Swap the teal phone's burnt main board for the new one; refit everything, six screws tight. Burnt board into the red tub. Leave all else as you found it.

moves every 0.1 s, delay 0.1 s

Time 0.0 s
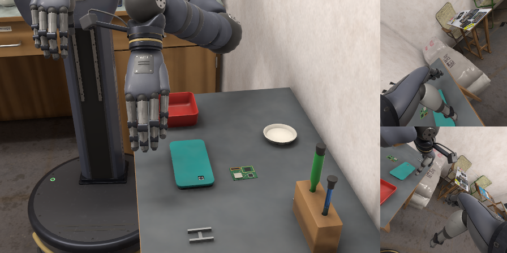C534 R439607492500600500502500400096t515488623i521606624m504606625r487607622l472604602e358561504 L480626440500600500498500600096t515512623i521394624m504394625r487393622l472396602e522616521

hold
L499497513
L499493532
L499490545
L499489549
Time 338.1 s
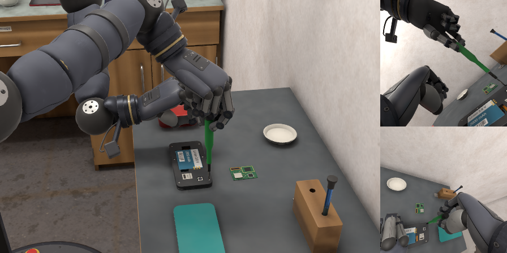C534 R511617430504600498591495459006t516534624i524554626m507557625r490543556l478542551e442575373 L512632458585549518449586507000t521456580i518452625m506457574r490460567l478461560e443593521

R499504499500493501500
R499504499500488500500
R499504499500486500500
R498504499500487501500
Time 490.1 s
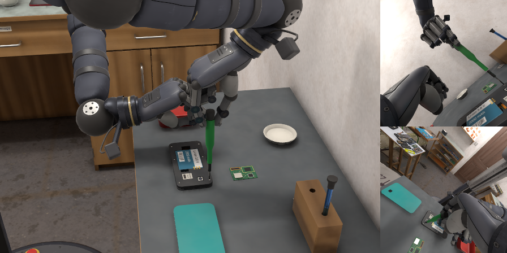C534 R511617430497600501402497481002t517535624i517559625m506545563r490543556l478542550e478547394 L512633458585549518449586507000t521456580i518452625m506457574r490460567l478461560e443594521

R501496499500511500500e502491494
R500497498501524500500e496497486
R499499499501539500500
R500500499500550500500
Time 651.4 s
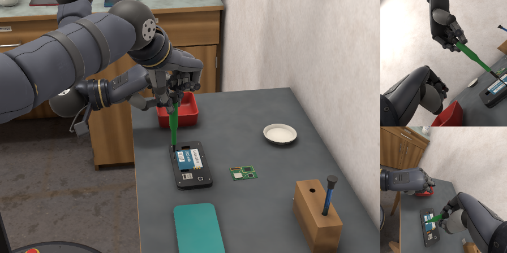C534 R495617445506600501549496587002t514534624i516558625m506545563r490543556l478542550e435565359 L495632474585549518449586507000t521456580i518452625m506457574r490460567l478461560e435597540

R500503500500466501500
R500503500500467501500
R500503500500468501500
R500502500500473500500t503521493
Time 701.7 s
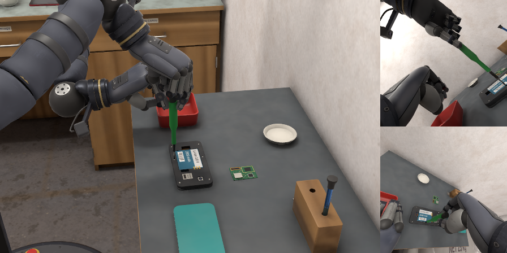C534 R495617445502600495599497486002t516535624i516559625m506545563r490543556l478542550e424592387 L495632474585549518449586507000t521456580i518452625m506457574r490460567l478461560e435597540

R500503500501466500500
R499503500501465500500e507473463
R499503500500465501500
R500503499500467501500
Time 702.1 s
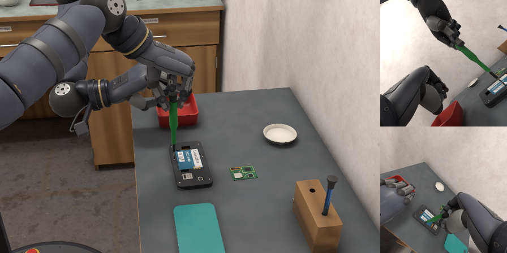C534 R495617445504600496593497536002t516535624i516559625m506545563r490543556l478542550e425582372 L495632474585549518449586507000t521456580i518452625m506457574r490460567l478461560e435597540

R501503499501473500500
R501503499501481500500
R499502500500489501500
R499502500500496501500
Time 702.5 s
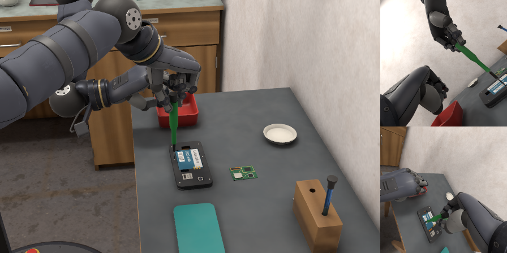C534 R495617445505600498573497569002t515535624i516559625m506545563r490543556l478542550e430573363 L496632474585549518449586507000t521456580i518452625m506457574r490460567l478461560e435597541

hold
hold
R500503499500493500500
R500503500500485500500
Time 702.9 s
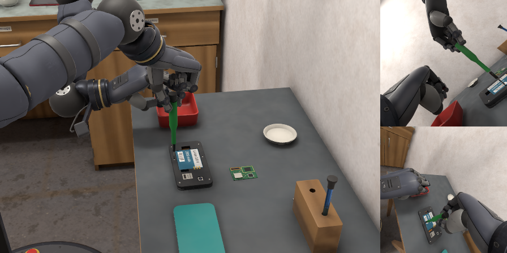C534 R495617445505600498570498571002t516535624i516559625m506545563r490543556l478542550e430572363 L495632474585549518449586507000t521456580i518452625m506457574r490460567l478461560e435597541

R500503499500476500500
R500503500500470501500
R501503499500467501500
R500503500500466500500
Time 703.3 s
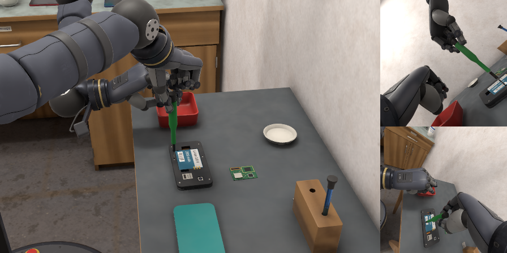C534 R495617445505600500544498590002t515535624i516559625m506545563r490543556l478542550e436567360 L495632474585549518449586507000t521456580i518452625m506457574r490460567l478461560e435597540

R500503500500466500500
R499503500500465501500
R500503500500465501500
R500503500500467501500
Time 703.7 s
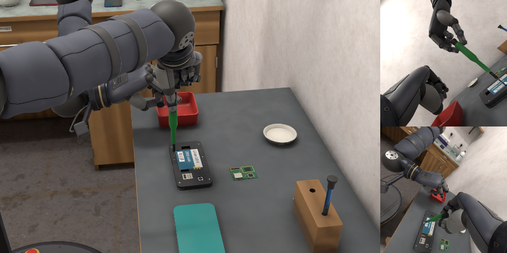C534 R495617445505600503489498599002t515535624i516559625m506545563r490543556l478542550e447563364 L495632474585549518449586507000t521456580i518452625m506457574r490460567l478461560e435597540

R500503500500473501500
R500503500500480500500
R499502500500489500500
hold
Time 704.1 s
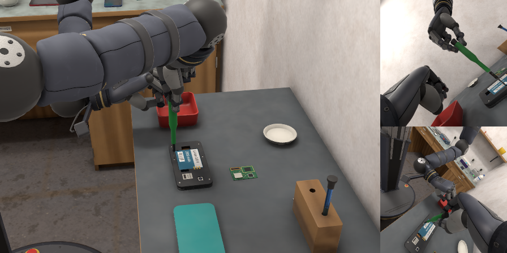C534 R495617446504600504456498590002t515535624i516559625m506545563r490543556l478542550e453562368 L496632474585549518449586507000t521456580i518452625m506457574r490460567l478461560e435597540

hold
R500503499
R500503500500498500500
R500503500500493500500
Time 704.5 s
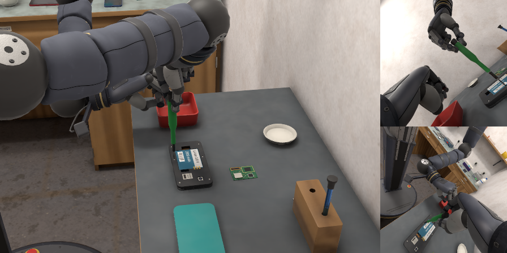C534 R495617446503600504455498589002t515535624i516559625m506545563r490543556l478542550e453562369 L495632474585549518449586507000t521456580i518452625m506457574r490460567l478461560e435597540

R500503500499486500500
R500503500499477500500
R500503500500469501500
R500503500500466501500
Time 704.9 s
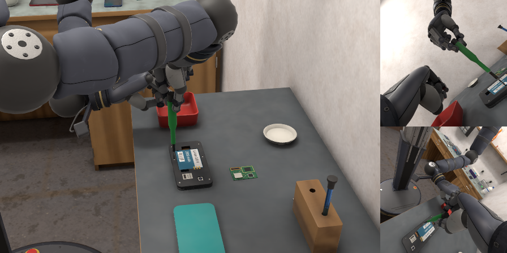C534 R495617446503600505433498575002t515535624i516559625m506545563r490543556l478542550e459562375 L495632474585549518449586507000t521456580i518452625m506457574r490460567l478461560e435597540

R500503500499466500500
R500503499499466500500
R500503499500466500500e519492524
R500503500500466500500
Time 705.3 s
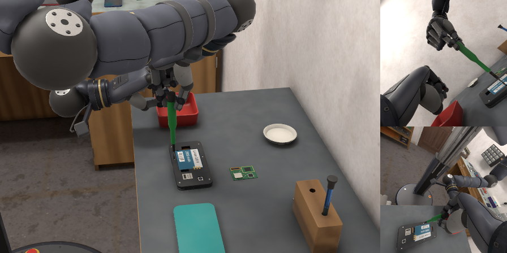C534 R495617446500600505406498534002t515535624i516559625m506545563r490543556l478542550e467559384 L495632474585549518449586507000t521456580i518452625m506457574r490460567l478461560e435597540

R500503500499467500500e517488521
R500502500499472500500e516485516
R501502499499480500500e513485511
R500503499500489501500
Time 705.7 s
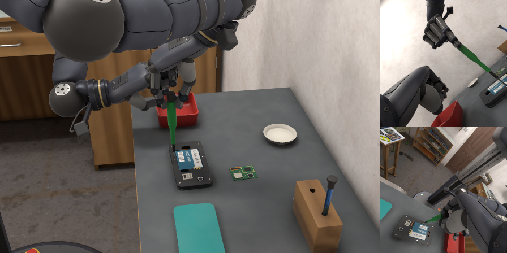C534 R494617446498600504400499491002t515535624i516559625m506545563r490543556l478542550e474553391 L495632474585549518449586507000t521456580i518452625m506457574r490460567l478461560e435597540

hold
hold
hold
R500501500
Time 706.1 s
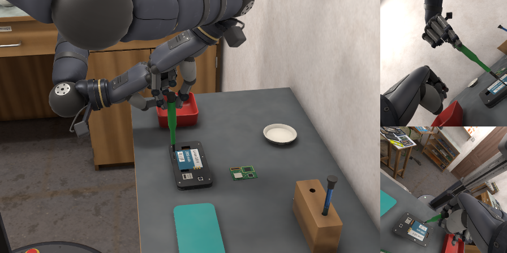C534 R494617445497600504401498485002t515535624i516559625m506545563r490543556l478542550e474553391 L495632474585549518449586507000t521456580i518452625m506457574r490460567l478461560e435597540

R500500500
R500498500e502495499
R500496500500502500500e503491497
R500496499500511500500e501491492
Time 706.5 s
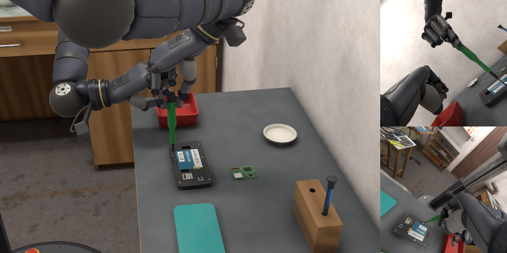C534 R494617445497600504401498485002t516535624i516559625m506545563r490543556l478542550e475552391 L496632474585549518449586507000t521456580i518452625m506457574r490460567l478461560e435597540

R500498499500524500500e495497484
R500499499500539500500
R500500500501550500500
R499500500501555500500
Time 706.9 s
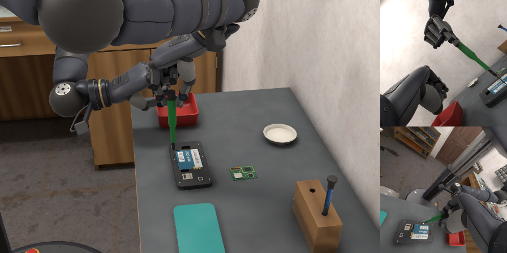C534 R495616445499600505404498528002t516535624i516559625m506545563r490543556l478542550e472551384 L496632474585549518449586507000t521456580i518452625m506457574r490460567l478461560e435597540

R499500499500556500500
R500500500500557500500
R500500501501556499500
R500499501501552499500
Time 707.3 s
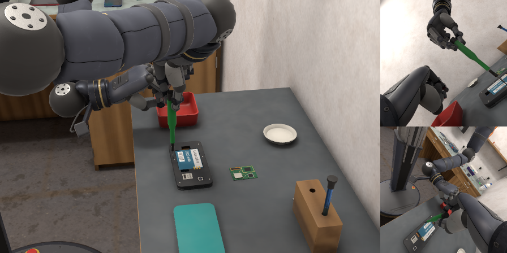C534 R495616445503600503456498590002t516535624i516559625m506545563r490543556l478542550e458554368 L496632474585549518449586507000t521456580i518452625m506457574r490460567l478461560e435597540

R500499500500549500500e469503477
R499500501500547500500e466516486
R499500502501546499500e461532497
R500500502500547499500e457546509
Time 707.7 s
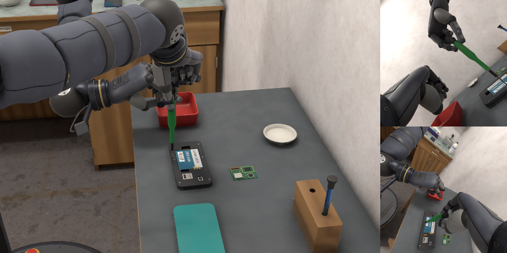C534 R495616445505600501534498594002t516535624i516559625m506545563r490543556l478542550e440561358 L496632474585549518449586507000t521456580i518452625m506457574r490460567l478461560e435597540

R500500500500551499500e461547520
R501500500499554499500
R502499500499556499500
R502499500499557499500
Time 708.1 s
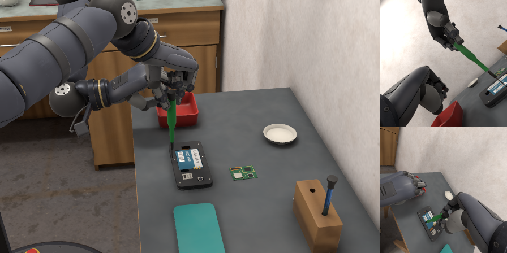C534 R495616445504600498585498553002t516535624i516559625m506545563r490543556l478542550e429575365 L495632474585549518449586507000t521456580i518452625m506457574r490460567l478461560e435597540

R501500500499557500500
R500500500499554500500
R499500500499545500500
R499500500499532500500
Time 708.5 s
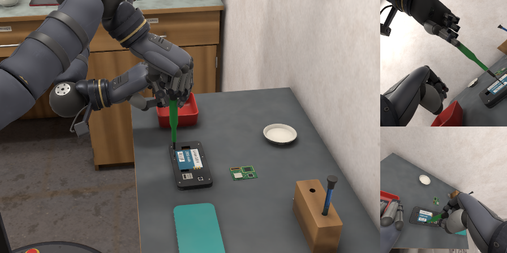C534 R495616445501600496595498469002t516535624i516559625m506545563r490543556l478542550e424594393 L496632474585549518449586507000t521456580i518452625m506457574r490460567l478461560e435597540

R499501500499517501500
hold
R500501500499500500500
hold
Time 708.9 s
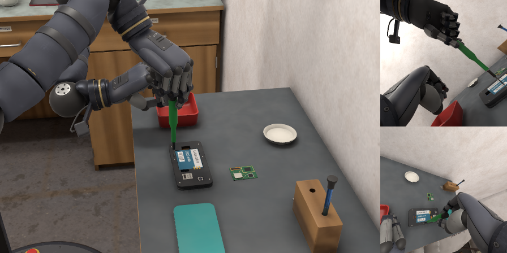C534 R495616445500600495590498456002t516535624i516559625m506545563r490543556l478542550e424595399 L496632474585549518449586507000t521456580i518452625m506457574r490460567l478461560e435597540

hold
hold
hold
hold
hold
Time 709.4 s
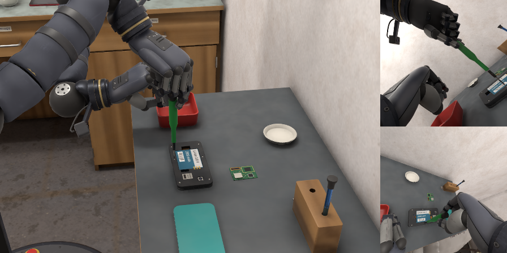C534 R495616445500600495590497456002t516535624i516559625m506545563r490543556l478542550e424595399 L496632474585549518449586507000t521456580i518452625m506457574r490460567l478461560e435597540

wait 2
R500501500
hold
R499502500
R499502500
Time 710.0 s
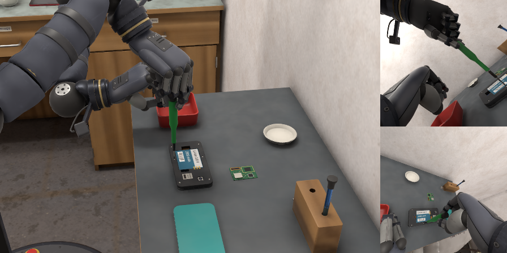C534 R495617445500600495590497456002t516535624i516559625m506545563r490543556l478542550e424595399 L496632474585549518449586507000t521456580i518452625m506457574r490460567l478461560e435597540

R500502500
hold
R500501500
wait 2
R500499500
R500497500
